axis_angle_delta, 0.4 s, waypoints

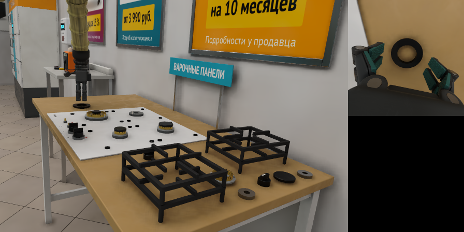R 700 247 50, 0 0 -100, 43 90 0, 103. Base. Camera 70 -1113 344, 68 70 -24, 73 -68 7

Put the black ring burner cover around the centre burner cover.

position: 0.0 0.3 -0.3; rotation: 0.82 -0.54 0.19 0.4
base: 0.0 0.0 0.0
